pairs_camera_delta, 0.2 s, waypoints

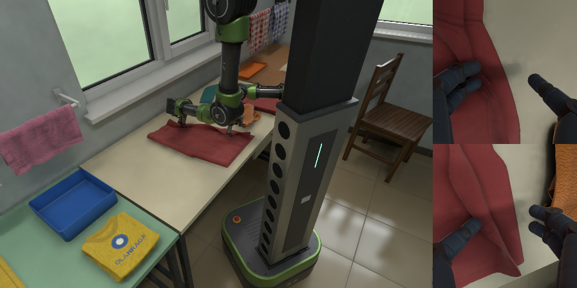R 97 -79 1376, 12 48 87, 52 -78 36, 60, tips 0 -39 146, 12 38 147, -12 38 147. L -156 -138 1454, 3 43 90, 52 -78 36, 59, tips 0 39 146, 12 -38 147, -12 -38 146. Base. Camera 979, -3 -78 -62

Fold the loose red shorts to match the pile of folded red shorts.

R: position x=+0 y=+0 z=+0 rotation rx=+0.0 ry=+0.0 rz=+0.0 grip=+1 thumb thumb_x=+0 thumb_y=+0 thumb_z=-1 index index_x=+0 index_y=+0 index_z=+0 middle middle_x=+0 middle_y=-1 middle_z=+0 | L: position x=+0 y=+0 z=+0 rotation rx=+0.0 ry=+0.0 rz=+0.1 grip=+1 index index_x=+0 index_y=+0 index_z=+0 middle middle_x=+0 middle_y=+1 middle_z=+0 | base forward=+0 left=+0 turn_left=+0.0
